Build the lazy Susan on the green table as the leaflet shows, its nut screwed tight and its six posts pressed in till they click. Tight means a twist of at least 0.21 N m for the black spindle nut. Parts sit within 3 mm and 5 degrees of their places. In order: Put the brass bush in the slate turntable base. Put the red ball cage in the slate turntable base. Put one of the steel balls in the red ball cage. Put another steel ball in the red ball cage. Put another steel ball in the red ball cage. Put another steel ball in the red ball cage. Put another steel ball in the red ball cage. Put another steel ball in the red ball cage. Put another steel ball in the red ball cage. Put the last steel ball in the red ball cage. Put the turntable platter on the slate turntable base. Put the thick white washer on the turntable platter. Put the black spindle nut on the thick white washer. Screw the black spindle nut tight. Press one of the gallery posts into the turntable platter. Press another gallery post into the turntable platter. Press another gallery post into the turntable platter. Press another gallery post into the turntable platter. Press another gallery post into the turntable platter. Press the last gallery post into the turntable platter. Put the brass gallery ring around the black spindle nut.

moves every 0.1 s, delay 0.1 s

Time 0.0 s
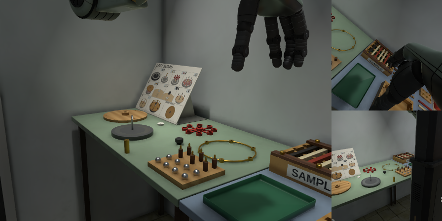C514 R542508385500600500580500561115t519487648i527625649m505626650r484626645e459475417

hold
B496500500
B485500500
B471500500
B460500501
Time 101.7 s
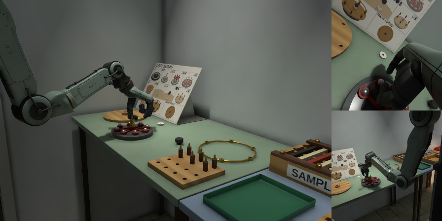C514 R472582554503600502586496550020t522528630i523582631m508553582r487549573e390552474

R500495500m500500507r500499506
Rt500501499
Rm499500503
Rr500500501
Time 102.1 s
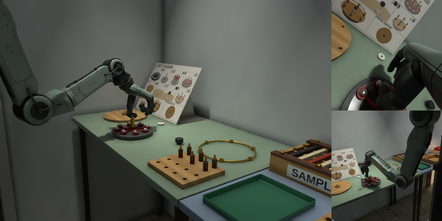C514 R472580554503600502586496550022t522527628i523585631m508552589r487548579e391552475

Rm500500501
Rt500498504i500505506m500500505
Rt500488515i501517516m499502524
Rt500474520i502531518m498526549
Rt499466514i504532510m500564552
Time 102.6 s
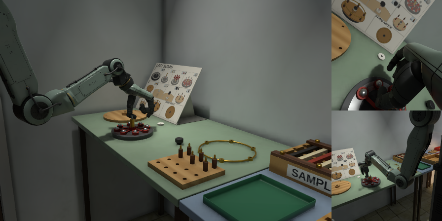C514 R472580554503600502586497550036t523520640i523598644m507552607r487548579e391552475

Rt497473503i507517502m501561532
R500500500i506506500m502544509
Ri504503500m501519500
hold
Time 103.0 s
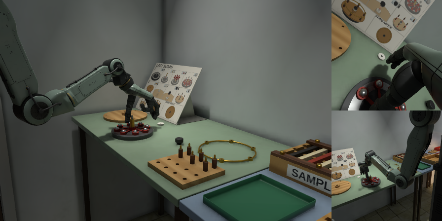C514 R472581554503600502586497550115t520488647i530624650m508620650r487548579e391552475

hold
R498499505t500506502i500497501m500499500
R495498512500499500500t500510502i500493501m500496500
R490497522500496500500t500512501i500490501m500492500
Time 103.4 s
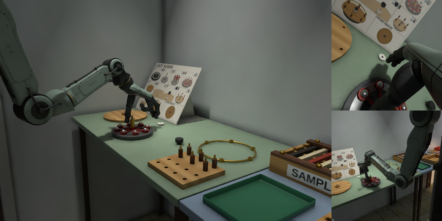C514 R471580556503600502586496550114t519490648i531623650m508625650r487548579e391552475

R486496531500493500500t500512500i500490500m500490500
R483494538499489501500t500509500i500490500m500489500
R481494542499486501500t500509500i500490500m500490500
R481493543500484501500t500510500i500490500m500490500
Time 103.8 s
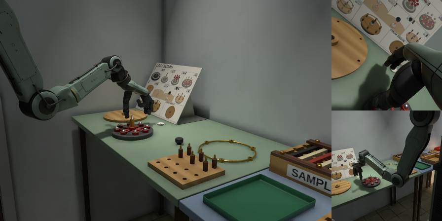C514 R465578570502600501579498561086t520505649i531609650m508612650r487548579e393550482

R481493543500483501500t500509500i500490500m500490500
R481493543500484501500t500503500i500497500m500489500
R480494543500484501500t500502500i500496500m500495500
R481494544500485501500t500498500i500500499m501500500
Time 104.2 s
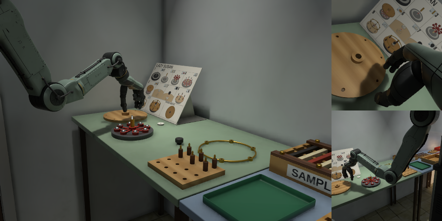C514 R457576589501600500562500579066t520513649i531599650m508599650r487548579e397545493

R481495543500486501500t500507499i500495499m500497499r500500499
R482499539501489500500t500500499i500499500m500498500r500500501
R485504533501492500500t500502500i500498501m500498500r500500501
R490508521t500499500i500501500
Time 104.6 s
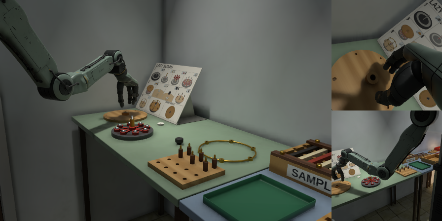C514 R449575608500600499545501589061t520516648i531596650m508597650r487548580e399539505

R496510509501499500500
R499507502
hold
hold
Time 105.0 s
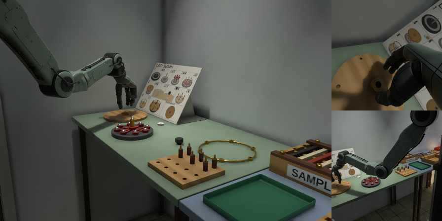C514 R447578612500600500543500590062t520516648i531597650m508597650r487548580e399537508

hold
R501508500t500502500i500498500m500498500
R501517500t500505500i500495500m500495500
R501521500m500495500
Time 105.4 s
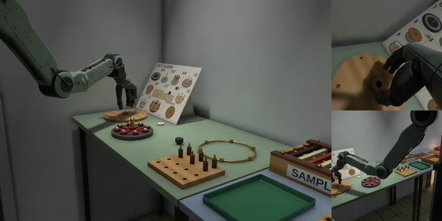C514 R447581612500600499543500590058t520518648i531595650m508595650r487548580e399537507

R500519500t500504500i500495500m500495500
R500513500t500504500i500496500m500495500
R500507500i500496500m500495500
R500502500t500503500i500496500m500495500
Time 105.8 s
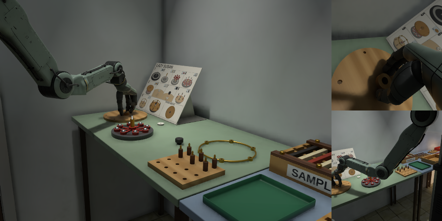C514 R447587612500600500543500590046t520523648i531589650m508588650r487548580e399537507

Rt500503500i500496500m500495500
Rt500504500i500496500m500495500
Rt500504500i500496500m500495500
Rt500504500i500496500m500495500
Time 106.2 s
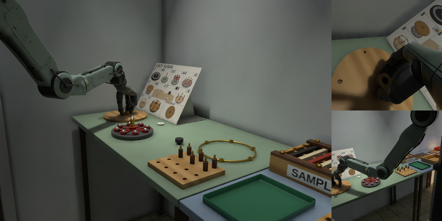C514 R447588612500600500543500590039t520525649i531584650m508582650r487548580e399537507

Rt500505500i500496500m500495500
Rt500505500i500496500m500500499
Rt500501500i500496501m500501500
Rt500501500i500501501m500499500
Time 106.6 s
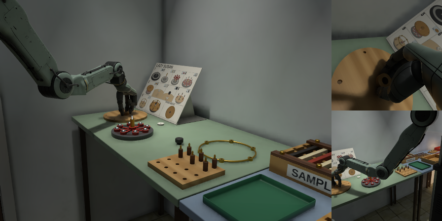C514 R447587612500600500543500590034t520528649i531580650m508580650r487548580e399537507

Rt501510498i499497499m500493499r500500498
Rt502521495i499493497m500490496r500500496
Rt502527492i499489496m499487495
Rt502525493m499488495r500500496
Rt502525493r500500497
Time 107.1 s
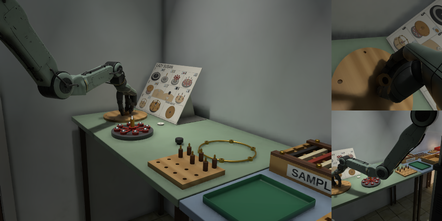C514 R447588612500600500543500590030t520530648i531579649m508579650r487548577e399537507

Rr500500497
Rr500500497
hold
Rr500501497
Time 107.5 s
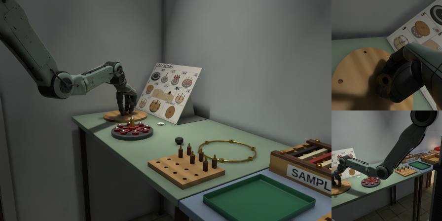C514 R447588612500600500543500590029t520530648i531578649m508579650r487548573e399537507

hold
R501499500
R501495500r500501498
R500488500
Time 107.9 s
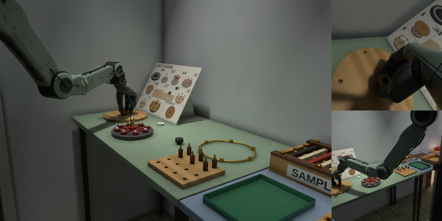C514 R447588612500600500543500590029t520530648i531578649m508579650r487549570e399537507

R500477500
R500469498r500502499
R503467489
R506470477500501500500
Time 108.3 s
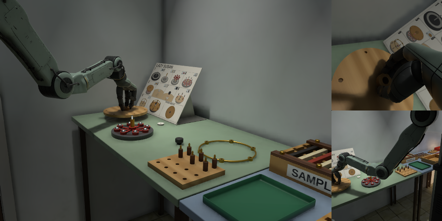C514 R447579611500600500543500590029t520530648i531578649m508579650r487551568e399537507

R509477464500503501500
R511482454499505501500
R512486450499506500500
R512489449499507500500
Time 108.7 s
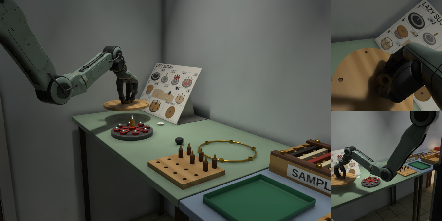C514 R451569597500600500547500588029t520530648i531578649m508579650r487552568e399542499

R512491449499507501500
R512491449499507501500
R513491448499507500500
R513492448499507500500
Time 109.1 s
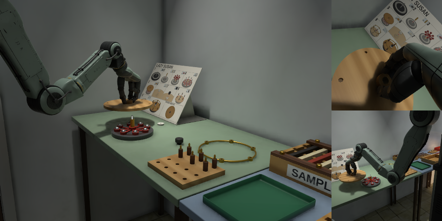C514 R456564575500600501556499583029t520530648i531578649m508579650r487552568e396548486

R512492449499507500500
R512493450498506500500
R511498454498505500500
R509504462499504501500
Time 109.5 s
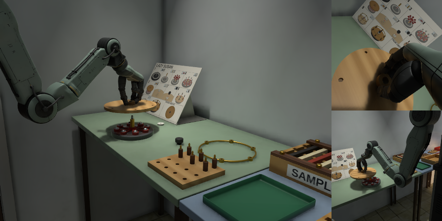C514 R461561552501600500564499577029t520530648i531578649m508579650r487552568e393551476

R506513475
R503519488
R500518496
R500513499
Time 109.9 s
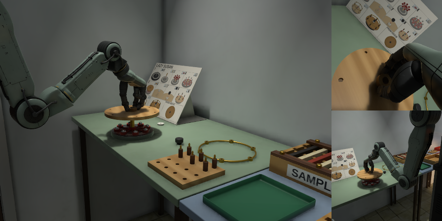C514 R463567540500600500567500574029t520530648i531578649m508579650r487552568e389554468

R500506500
R500501500
hold
hold
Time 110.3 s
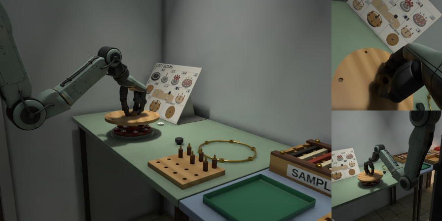C514 R464570540500600500567501574029t520530648i531578649m508579650r487552568e388554468

hold
R499500499
R499501499501500500500
R500502500
R500503500
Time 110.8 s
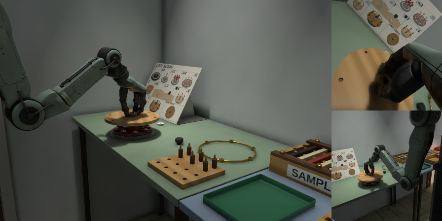C514 R463571540500600500567500574029t520530648i531578649m508579650r487552568e388554467

R500505499
R500505499
R500504500
R500504500
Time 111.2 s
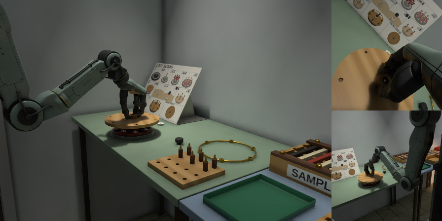C514 R463573540500600500567500574029t520530648i531578649m508579650r487552568e387554467

R499505500
R499505500
R500504500
R500504500
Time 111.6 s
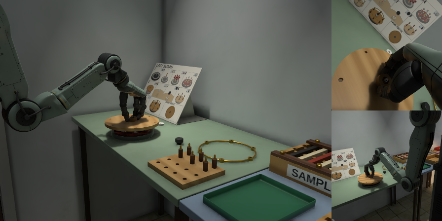C514 R463576540500600500567500574029t520530648i531578649m508579650r487552568e386554466

R500504499
R500504499
R500503500
Rt500524493i498490497m500487495
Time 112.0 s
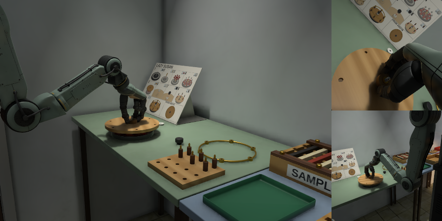C514 R463578540500600500567500574029t520530648i531578649m508579650r487552568e385555465

hold
hold
hold
hold
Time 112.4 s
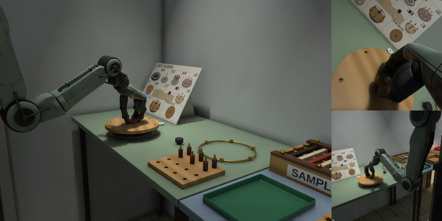C514 R463578540500600500567500574029t520530648i531578649m508579650r487552568e385555465

Rt500512497i499495499m500493498
Rt501500500i500499500m500499500
Rt500499500i500501500m500501500
hold
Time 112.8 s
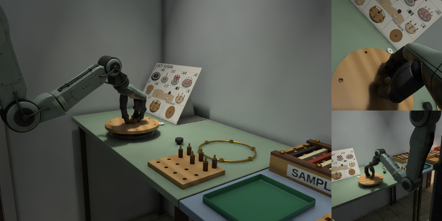C514 R463578540500600500567500574032t520528649i531579649m508580650r487552568e385555465

Rt500500499i500501500m500501500
R500499500i500501500m500501500
R500495500t500496500i500506500m500505500r500500501
R500489500t500491500i500511500m500511499r500498505
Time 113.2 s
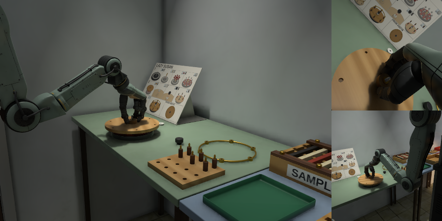C514 R463577540500600500567500574036t520527648i531581649m508583650r487552568e385555465

R500487500t500491501i500511501m500511500r500497508
R500488500t500495501r500497508
R500493500i500503500r500499506
R500498500500500500500r500500504
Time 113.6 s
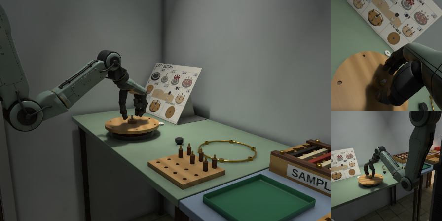C514 R463573540500600501567500574055t519518649i531592650m508593650r487548576e387554466

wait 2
Ri500501500
Rt500497500i499505501m500495498
Rt500487501i496516502m499476485
Rt500477500i493521501m499466466
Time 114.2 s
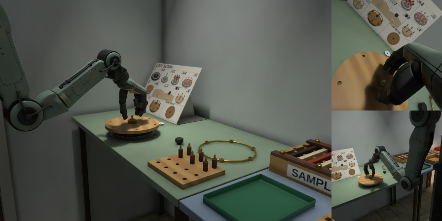C514 R463573540500600501567500574056t520518649i531595650m508592650r487549579e387554467

Rt500474498i493524498m500468451
Rt500481498i493516497m502485459
Rm501498480
Ri497502499m500499491
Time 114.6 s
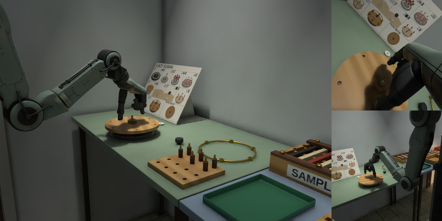C514 R463573540500600501567500574078t519490648i522623649m508553598r487549579e387554467

hold
hold
R502500506t500507501i500498500m500500499
R505501514500498500500t500510501i500495501
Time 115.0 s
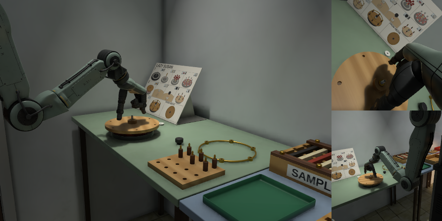C514 R463573541500600500567500574082t519487647i519625648m508552590r487549579e387554467

R511503526500494500500t500512501i500493501
R516504536501490499500t500511500i500491501
R520505541501486499500t500511500i500490500
R524505540501484499500t500510500i500490500
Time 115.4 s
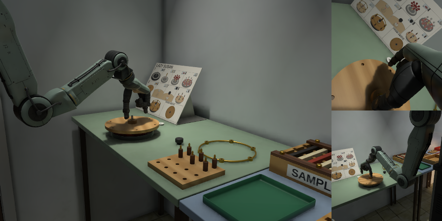C514 R468574551500600501560499580064t520501649i520616650m508552589r487549579e394552473

R528505535502482499500t500511496i500490500
R530505530502482499500t501511489i500490497
R533505524502484499500t502510483i500490490
R534507520502486499500t501506488i501491486
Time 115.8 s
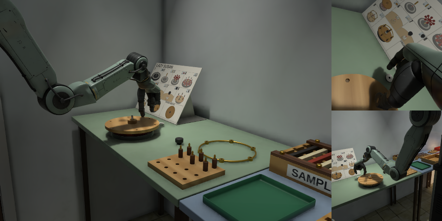C514 R482577568500600501534499594040t521517641i520600648m508552589r487549579e413542487

R531514516502490499500t501504491i502491485
R524522512501495499500t500504496i501496492
R514523506i501496495
R506519502501500499500t500503499i500498501
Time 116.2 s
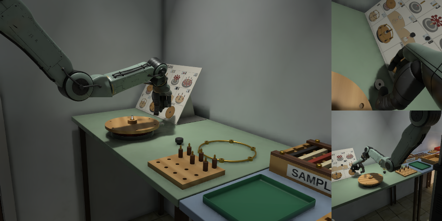C514 R493584575500600502522498597028t522524629i522590632m508552589r487549579e423534492

R501512500t500497501i500501500
Rt501500500i500499500
Rt500504500i501496498m500500499r500500499
Rt501513497i502487495m500500496r500500497
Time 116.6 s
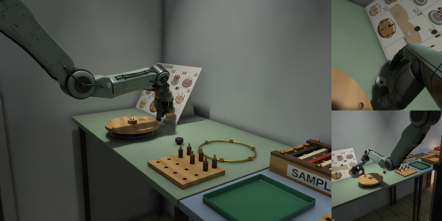C514 R494588575501600503522497597027t522524629i522588631m508553589r487549579e423534492

Rt500500499i500500499m500500501r500500501
Rt500496500m500500502
Ri499507502
R498499503
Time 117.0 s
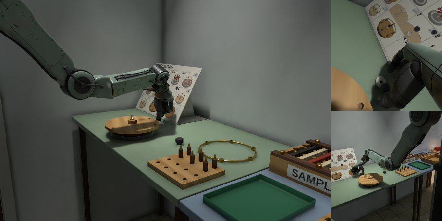C514 R494588575501600503522497597024t522527628i522586630m508552590r487549580e422534492

R494497509500502500500
R488494519500507500500
R482492528500512500500
R480493531500514500500
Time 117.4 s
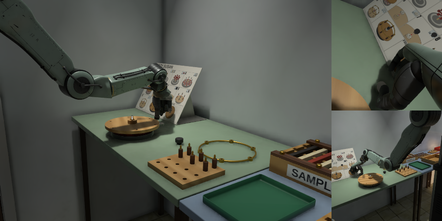C514 R492587579501600503527497596025t522525629i522587630m508553590r487549580e421535493

R481497530500513500500
R487504522500508500500
R494510511501503499500
R498509503
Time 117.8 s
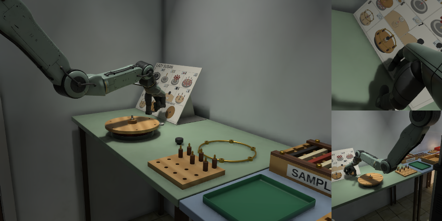C514 R484587592501600503544497590026t522525629i522587630m508553590r487549580e415535499

R498504500
R499500500500500500500
hold
hold
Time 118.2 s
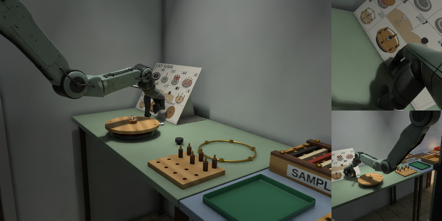C514 R483588592502600503545497589026t522525629i522587630m508553590r487549580e414535499

R503498496500499500500
R506496491500498500500
R512494482500494500500
R518492472500488500500
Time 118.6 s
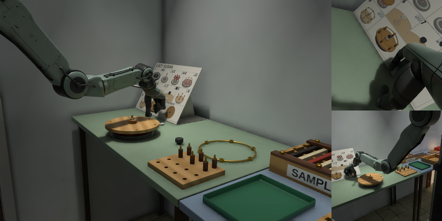C514 R485588591502600503543496590026t522525629i522588630m508553590r487549580e415535498

R520493468500486500500
R519497470500487501500
R514504478500491501500
R507510489
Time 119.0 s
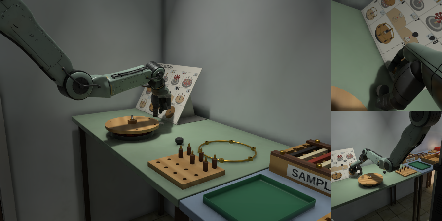C514 R492585578501600503525496597026t522525629i522588630m508553590r487549580e421535493

R502510496
hold
hold
hold
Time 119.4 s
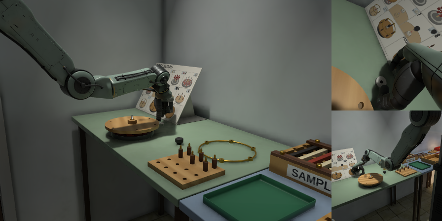C514 R494588575501600503522496597026t522525629i522588630m508553590r487549580e423534492

R500500500
R500502500
R500507500
R500512500
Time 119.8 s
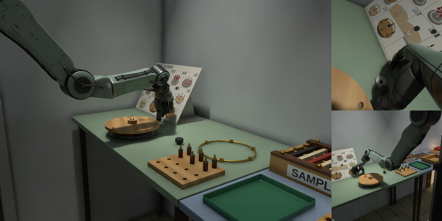C514 R494589575501600503523496597026t522525629i522588630m508553590r487549580e423534492

R500515500
R500514500
R500509500
R500504500
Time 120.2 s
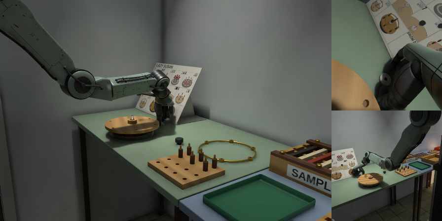C514 R494595575501600503523497597026t522525629i522588630m508553590r487549580e423534492

hold
hold
R500501500
R500502500t500504500i500496500
Rt500505500i500495500
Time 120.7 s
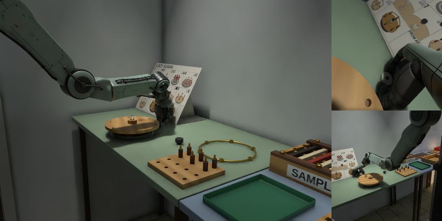C514 R494596575501600503523497597025t522526628i522587630m508553590r487549580e423534492

hold
Ri500495500
Ri500495500
Rt500502500
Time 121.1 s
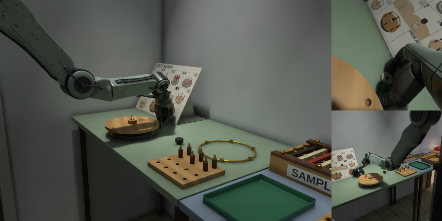C514 R494596575501600503523497597018t522530628i523581630m508553590r487549580e423534492

Rt500503500i500495500
Rt500504500
Rt501500500i500499500
Rt500502499i500498498m500500497r500500497
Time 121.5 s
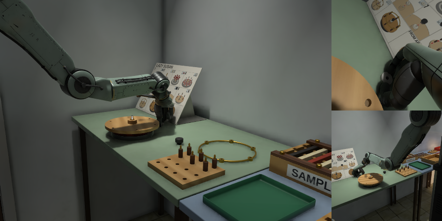C514 R494596575501600503523496597014t522532629i523578631m508553590r487549580e423534492

Rt501503499i501497498m500499496r500500496
R500500500t501504499i501496498
R500495500t500503500i501495499m500500496r500500497
R500487500m500500496r500500497
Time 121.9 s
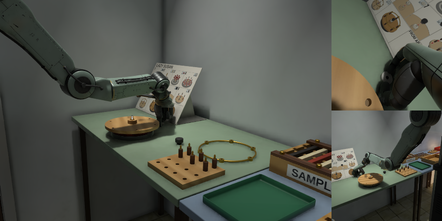C514 R494596575501600503523497597013t523533628i524578630m508552586r487549576e423534492

R499475499t500503499m500500496r500500497
R497467497t500504498i500496499m500500496r500500497
R491468490500502500500m500500496r500501497
R485473482500505500500m500500496r500501497
